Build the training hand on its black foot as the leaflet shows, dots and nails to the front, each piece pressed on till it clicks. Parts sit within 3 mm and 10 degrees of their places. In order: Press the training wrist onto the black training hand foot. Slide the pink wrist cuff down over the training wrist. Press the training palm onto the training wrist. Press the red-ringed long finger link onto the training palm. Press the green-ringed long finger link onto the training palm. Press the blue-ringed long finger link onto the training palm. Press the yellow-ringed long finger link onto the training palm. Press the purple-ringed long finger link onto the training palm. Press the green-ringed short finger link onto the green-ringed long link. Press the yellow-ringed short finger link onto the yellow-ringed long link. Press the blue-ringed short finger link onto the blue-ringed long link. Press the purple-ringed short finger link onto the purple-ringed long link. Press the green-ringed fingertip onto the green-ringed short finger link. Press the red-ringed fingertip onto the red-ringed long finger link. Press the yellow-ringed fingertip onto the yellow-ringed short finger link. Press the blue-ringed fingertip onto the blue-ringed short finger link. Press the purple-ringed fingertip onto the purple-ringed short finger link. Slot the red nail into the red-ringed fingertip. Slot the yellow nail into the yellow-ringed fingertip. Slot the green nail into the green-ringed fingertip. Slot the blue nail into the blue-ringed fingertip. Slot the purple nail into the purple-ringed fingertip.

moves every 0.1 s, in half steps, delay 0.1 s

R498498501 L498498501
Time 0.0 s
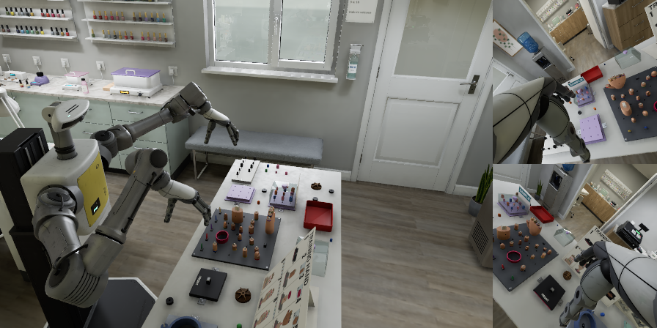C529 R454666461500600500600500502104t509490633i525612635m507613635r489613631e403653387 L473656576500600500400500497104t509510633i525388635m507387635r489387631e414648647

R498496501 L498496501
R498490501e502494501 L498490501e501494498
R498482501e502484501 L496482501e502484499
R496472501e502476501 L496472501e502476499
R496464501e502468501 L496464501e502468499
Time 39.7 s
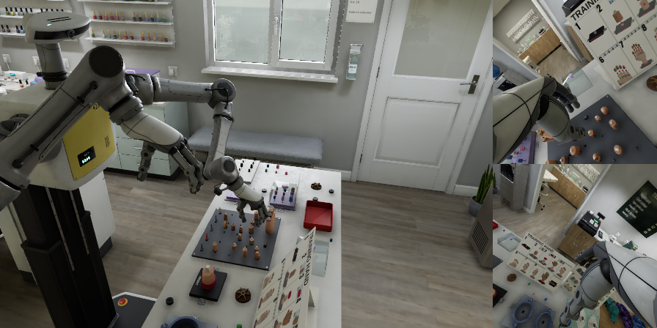C529 R460592400500600500597500476104t509490633i525612635m507613635r489613631e391579342 L509702507500600500403500524039t514477634i525421636m507421635r489456572e471605588

L569498589
L566498586500498500500e484478533
L557500576e488482524
L541498551e492490515
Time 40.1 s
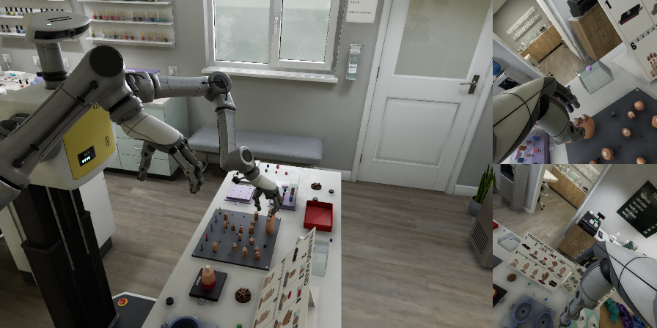C529 R460592401500600500597500476104t509490633i525612635m507613635r489613631e391579342 L523702524500600500403500523039t514477634i525421636m507421635r489456572e467601597

L520498528e497498505
L505498509
hold
hold
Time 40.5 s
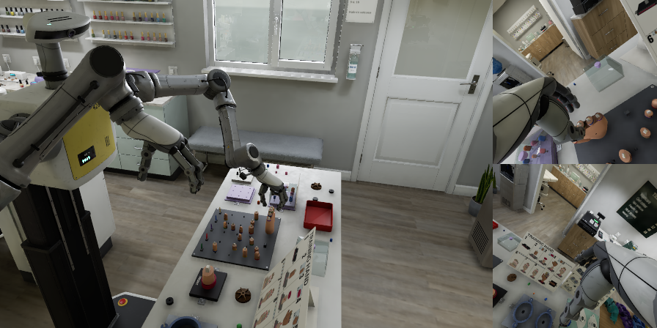C529 R460592401500600500597500476104t509490633i525612635m507613635r489613631e391579342 L526702528500600500403500523039t514477634i525421636m507421635r489456572e466600598

hold
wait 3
L498498499
hold
hold
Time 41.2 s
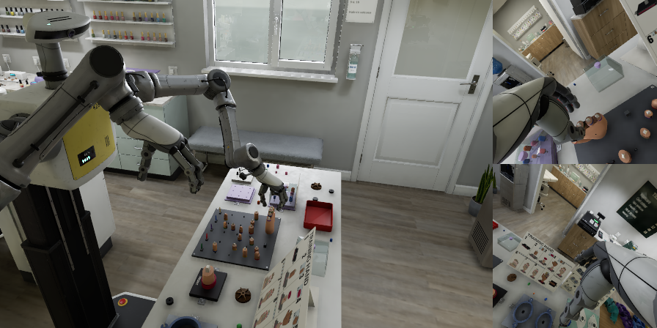C529 R460592401500600500597500476104t509490633i525612635m507613635r489613631e391579342 L526702527500600500403500523039t514477634i525421636m507421635r489456572e466600598

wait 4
L498500499
L496506499
L494522500
L494536502
L494546502
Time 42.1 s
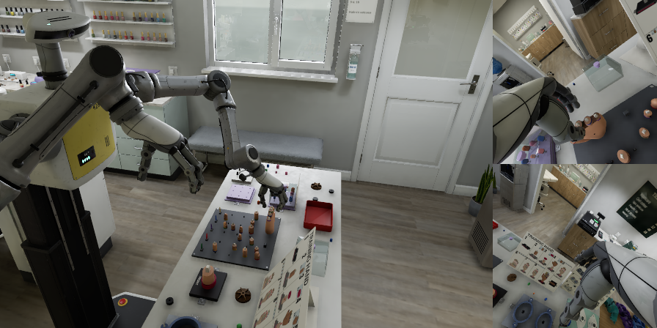C529 R460592401500600500597500476104t509490633i525612635m507613635r489613631e391579342 L526704527500600500403500523039t514477634i525421636m507421635r489456572e466602598

L496548501
L498542499e502534485
L498530501e503524487
L498516501
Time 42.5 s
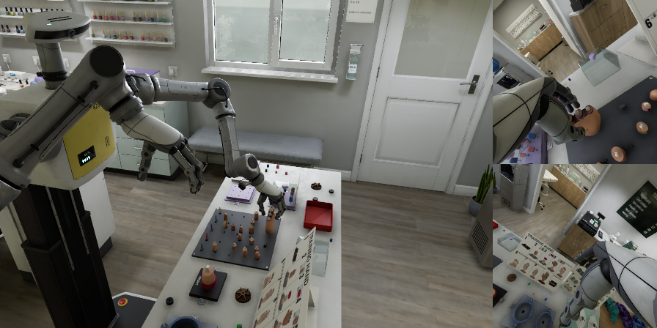C529 R460592401500600500597500476104t509490633i525612635m507613635r489613631e391579342 L525714527500600500403500523039t514477634i525421636m507421635r489456572e466610596

L497508503
hold
L498498501
hold
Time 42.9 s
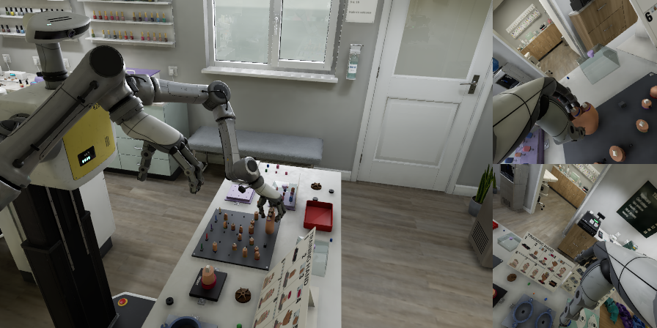C529 R460592401500600500597500476104t509490633i525612635m507613635r489613631e391579342 L525716527500600500403500523039t514477634i525421636m507421635r489456572e466612595

Lt501496500i500504500m500503500
Lt501495500i500506500m500505500
Lt501495500i500506500
Lt501496500i500506500m500505500
Lt501496500i500506500m500505500
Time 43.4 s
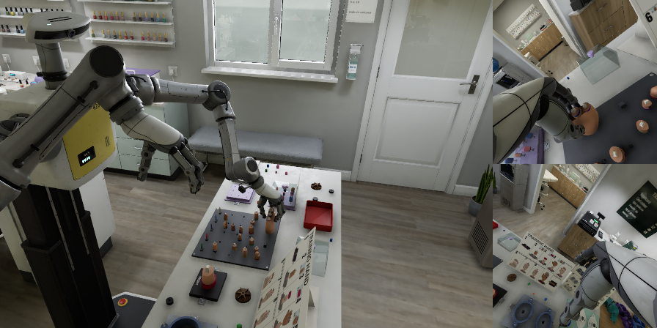C529 R460592401500600500597500476104t509490633i525612635m507613635r489613631e391579342 L525716527500600500403500523029t515472634i525427636m507426635r489456572e466612595

Lt501496500i500506500m500505500
Lt501496500i500506500m500505500
Lt501496500i500502499m500505500
Lt500499500i500503499m500501500
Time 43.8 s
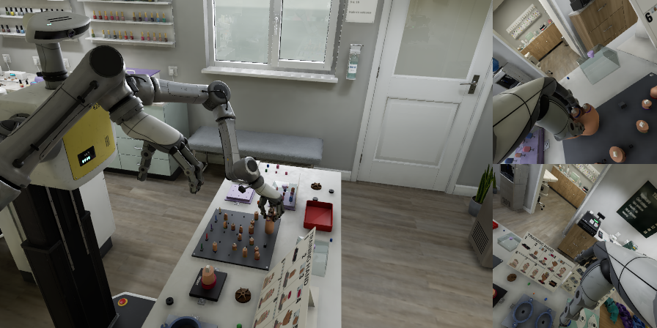C529 R460592401500600500597500476104t509490633i525612635m507613635r489613631e391579342 L526716527500600500403500523020t515469635i526433636m507432636r489456572e466612595

Lt501491497i499506498m500503498r500500498
Lt502483495i498510498m500506497r500500497
Lt502478493i498512496m500509496r500500497
Lt502479493i498512496r500500497
L498496501t502479493i498513496m499510496r500500497
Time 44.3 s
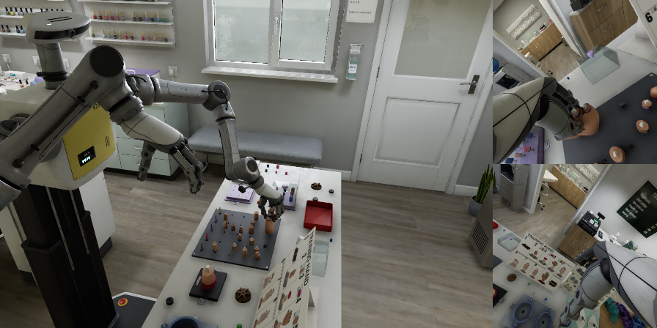C529 R460592401500600500597500476104t509490633i525612635m507613635r489613631e391579342 L525716527500600500403500523018t516467634i526434636m507433635r489456568e466612595

L498492501t502479493r500500497
L498484501t502479493r500500497
L498476501t502479493r500499497
L498466501t502479493r500499497
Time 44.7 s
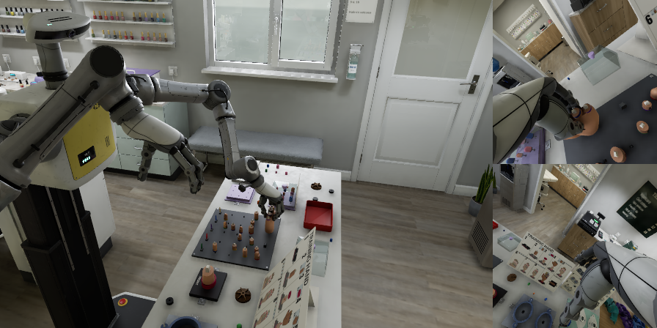C529 R460592401500600500597500476104t509490633i525612635m507613635r489613631e391579342 L526714527500600500403500523018t516467634i526434636m507433635r489456565e466610596

L496468501t502479493r500499497
L498474501t502479493r500499497
L498484501t502479493
Lt502479493r500499499
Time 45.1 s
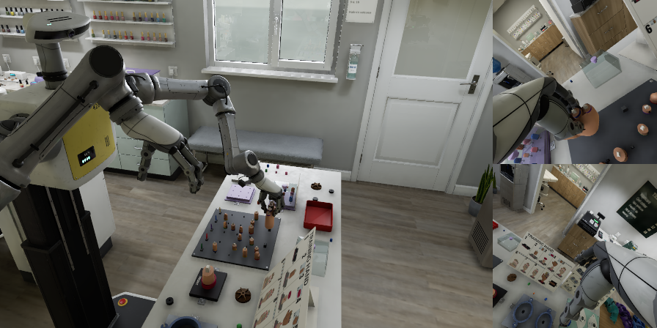C529 R460592401500600500597500476104t509490633i525612635m507613635r489613631e391579342 L525709527500600500403500523018t516467634i526434636m507433635r489455561e466606597

Lt502479493r500499499
Lt502479493
Lt502479493
L495496497t502479493
L492496492t501479493
L479490475t501479493e510496485
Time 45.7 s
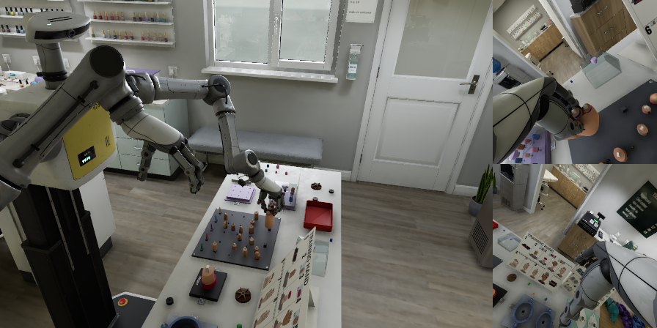C529 R460592401500600500597500476104t509490633i525612635m507613635r489613631e391579342 L525709527500600500403500523018t516467634i526434636m507433635r489454560e466606597

L458484451t501479493e515496477
L442478431500498500500t501479493e517502471
L433476419t501479493e519508464
L429476413t501479493e523510455
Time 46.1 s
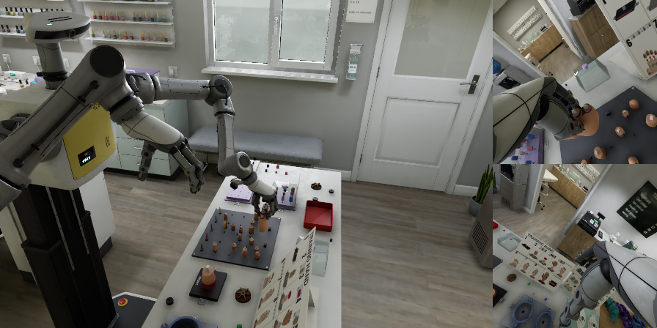C529 R460592401500600500597500476104t509490633i525612635m507613635r489613631e391579342 L515705514500600500402500522018t516467634i526434636m507433635r489454560e469606592

L430476415500498500500t501479493e524510450
L432476415t501479493e524514444
L432476415t501479493e524516436
L430476415500500500500t501479493e523520430
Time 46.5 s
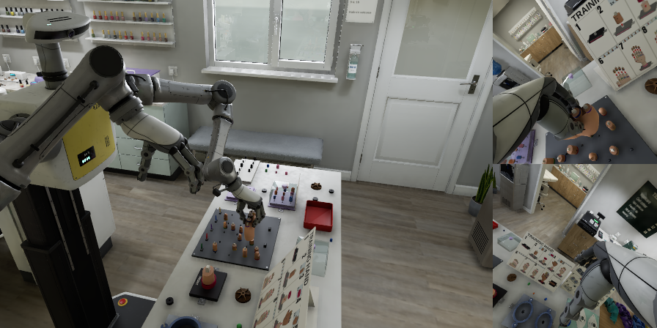C529 R460592400500600500597500476104t509490633i525612635m507613635r489613631e391579342 L503701498501600500402501521018t516467634i526434636m507433635r489454560e473608585

L429474413t501479493e523518422
L430476415500498500500t501479493e521518416
L433476419t501479493e517518415
L433480421500498500500t501479493e512520414
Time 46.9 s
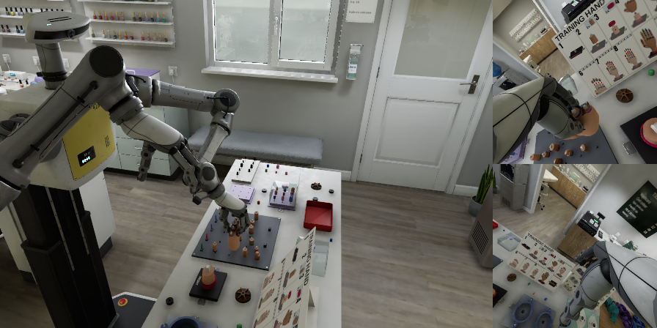C529 R460592400500600500597500476104t509490633i525612635m507613635r489613631e391579342 L487696478501600500402501520018t516467634i526434636m507433635r489454560e478613565

L433480419t501479493e509522409
L430484417t501479493m500509497e503524404
L433490419500500500500t501479493e497526404
L446494436t501479493e493520421
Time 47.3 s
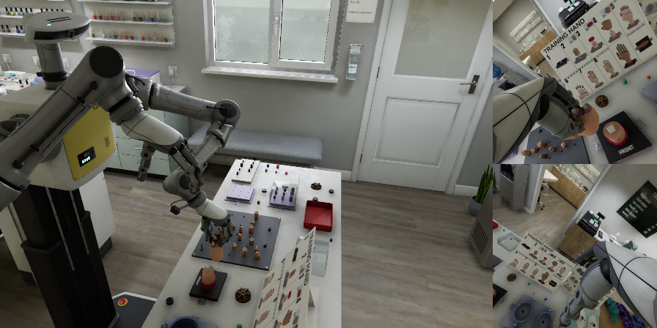C529 R460592400500600500597500476104t509490633i525612635m507613635r489613631e391579342 L473693461501600499402501519018t516467634i526434636m507433635r489454560e478618546

L467498463t501479493m499509496e495510452
L484498488t501479493
Lt501479493
Lt501479493
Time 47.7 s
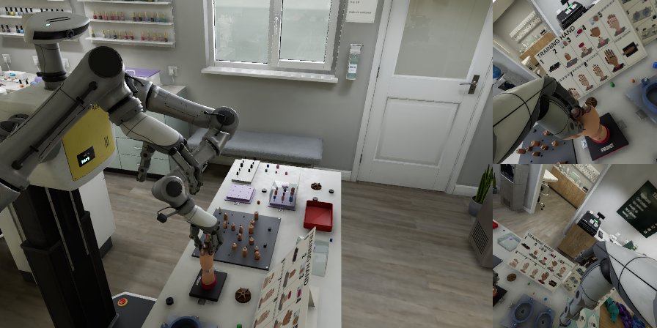C529 R460592400500600500597500476104t509490633i525612635m507613635r489613631e391579342 L469693456501600500402501519018t516467634i526434636m507433635r489454560e478620540

Lt501479493
Lt501479493
Lt501479493
Lt501479493
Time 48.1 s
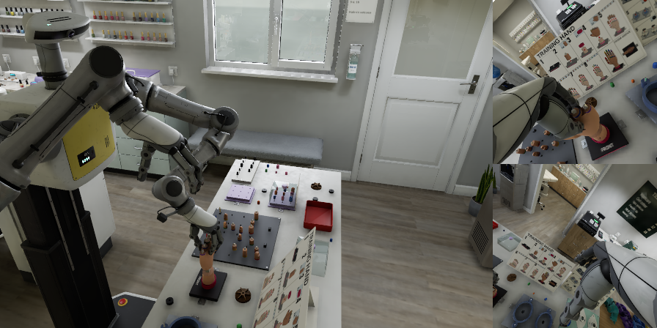C529 R460592400500600500597500476104t509490633i525612635m507613635r489613631e391579342 L469693456501600499402501519018t516467634i526434636m507433635r489454560e478620540

Lt500479493
Lt500479493
Lt500479493
Lt500479493
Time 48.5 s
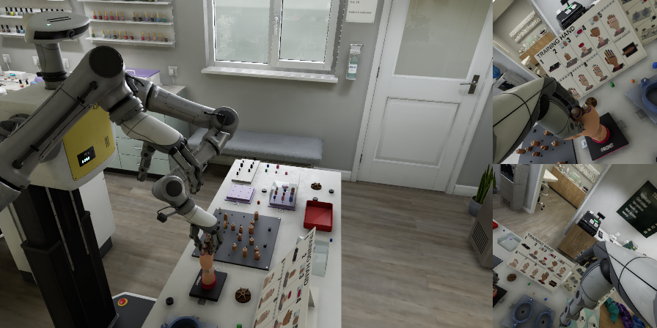C529 R460592400500600500597500476104t509490633i525612635m507613635r489613631e391579342 L469693456501600499402501519018t516467634i526434636m507433635r489454560e478620540

Lt500479493
Lt500479493
Lt500479493
L499498504t500479493
Lt500479493
Lt500479493
L499496502499498498500t500479493
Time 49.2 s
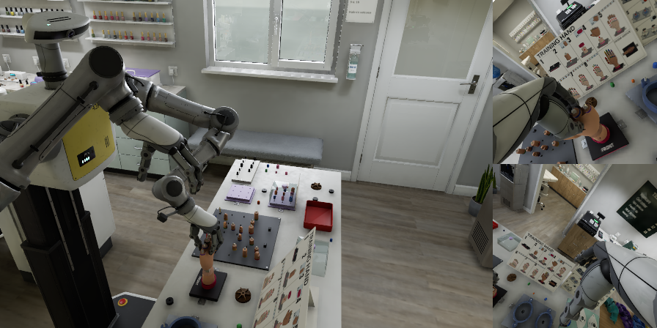C529 R460592400500600500597500476104t509490633i525612635m507613635r489613631e391579342 L469693456501600499402501519018t516467634i526434636m507433635r489454560e478620540

Lt500479493
L499498502500500500500t500479493
L499500502t500479493
L499502502502500499500t500479493
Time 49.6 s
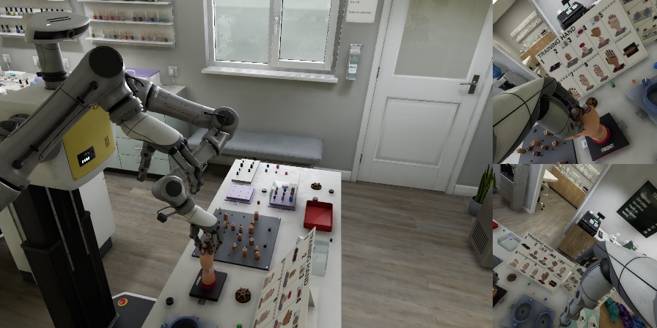C529 R460592400500600500597500476104t509490633i525612635m507613635r489613631e391579342 L469693456501600499402501518018t516467634i526434636m507433635r489454560e478620540

L499506502t500479493
L498512501501500498500t500479493
L499516502t500479493
L499518502t500479493
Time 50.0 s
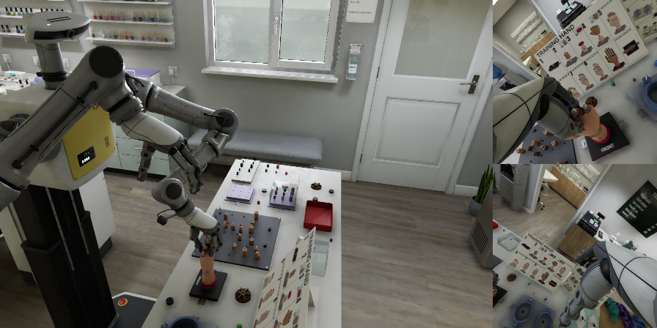C529 R460592400500600500597500476104t509490633i525612635m507613635r489613631e391579342 L469695456502600501402502518018t516467634i526434636m507433635r489454560e477621539

L499516502t500479493
L499516502t500479493
L499510502t500479493
L499506502t500479493
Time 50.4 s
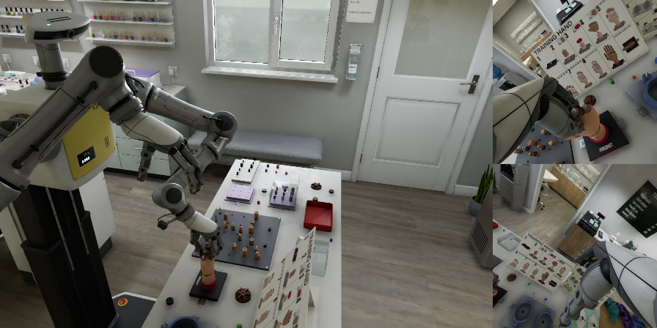C529 R460592400500600500597500476104t509490633i525612635m507613635r489613631e391579342 L469699456502600501402502518018t516467634i526434636m507433635r489454560e476624539

Lt499479493
Lt499479493
Lt499479493
Lt499479493
Lt500475491i498514495m500511495
Lt501466486i497519492m499515492
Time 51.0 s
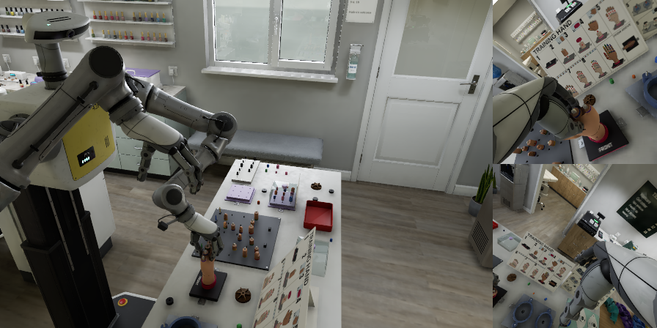C529 R460592400500600500597500476104t509490633i525612635m507613635r489613631e391579342 L469700456502600500402502518018t516467634i526434636m507433635r489454560e476624539

Lt502465485m499516492
L499500502t502464485i497520492m499517492
L499504502t502464484
L497508503t502464484i496520492
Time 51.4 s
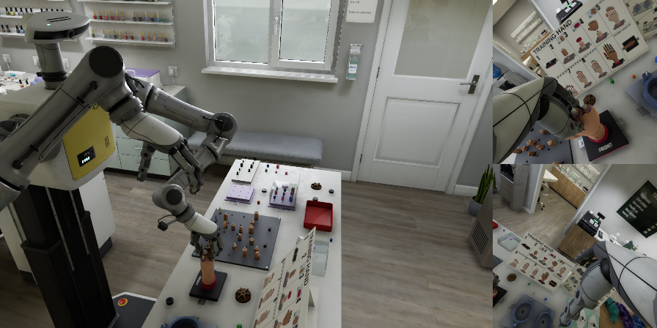C529 R460592400500600500597500476104t509490633i525612635m507613635r489613631e391579342 L469700456502600500402502518017t516467634i527435636m507434635r489454560e476625539

L499512502t502464484
L499516502t502465485e499504496
L499520502t502465485e497506497
L499524502t504464484e495512497
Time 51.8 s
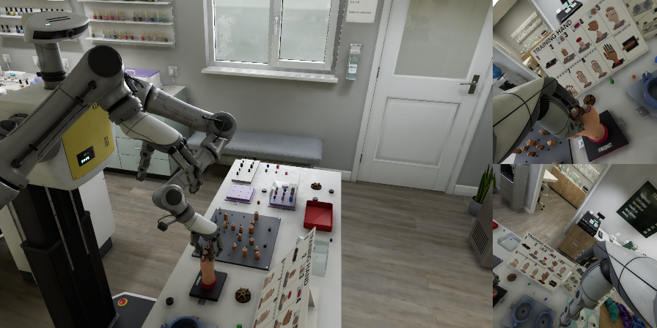C529 R460592400500600500597500476104t509490633i525612635m507613635r489613631e391579342 L469700456503600500402503518017t516467634i526435636m507433635r489454560e476625539

L499524504t504464484e496512499
Lt504464484
L499524502t504464485
Lt504464485
Lt504464485
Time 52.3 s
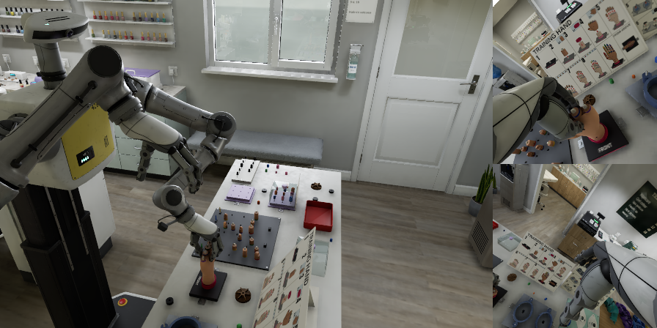C529 R460592401500600500597500476104t509490633i525612635m507613635r489613631e391579342 L469700456503600500402503519017t516467634i526435636m507434634r489454560e476624538

Lt504464485
L499518502t504464485
L499514502t504464485
L499506502t504464485
L497498503t504464485
L497494503t504464484
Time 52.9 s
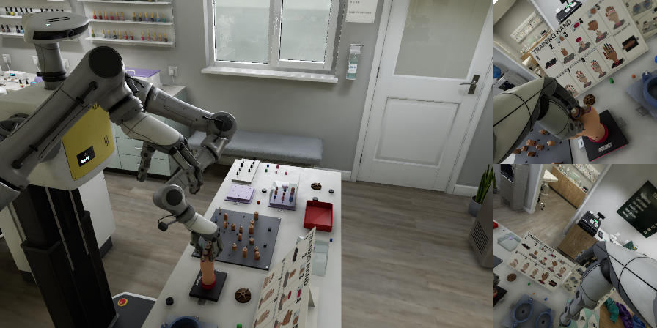C529 R460592400500600500597500476104t509490633i525612635m507613635r489613631e391579342 L469700456502600500402502519017t516467634i526435636m507434635r489454560e476624539

L497490503t504464484
Lt504464485
Lt504464485
Lt504464485
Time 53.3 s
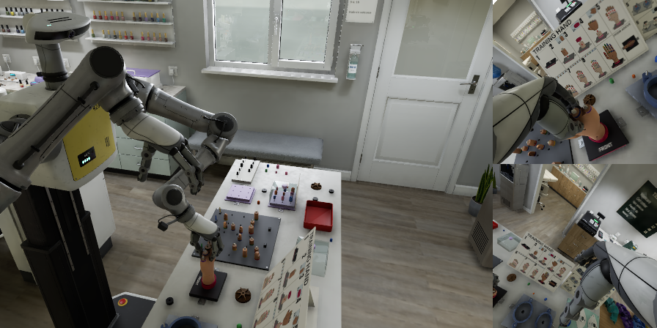C529 R460592400500600500597500476104t509490633i525612635m507613635r489613631e391579342 L469700456502600501402502518017t516467634i526435636m507434635r489454560e476624539

Lt504464485
Lt503472490i497516495m499513494
L499494502t501490497i499505498m499505498
Lt500501500i500499500m500499500
L499496502
L499498502i500499500m500499500
L499502502t500500499
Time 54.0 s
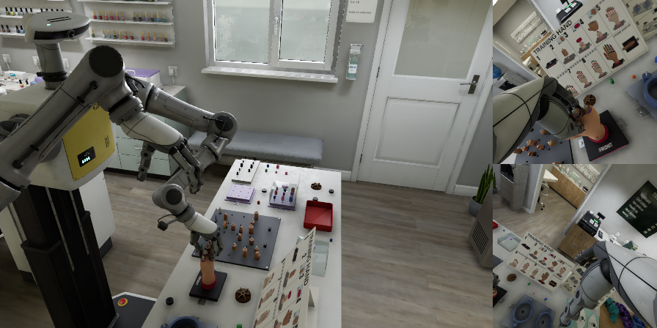C529 R460592400500600500597500476104t509490633i525612635m507613635r489613631e391579342 L469699456503600500402502518021t515469634i526433636m507432636r489454560e476624539

Lt500502499i500497499m500497499
Lt499506499i500493499m500494499r500501503
L499498502t499509500i500490500m500491500r500501506
L497494503t499507500i500491500m500492500r500501507
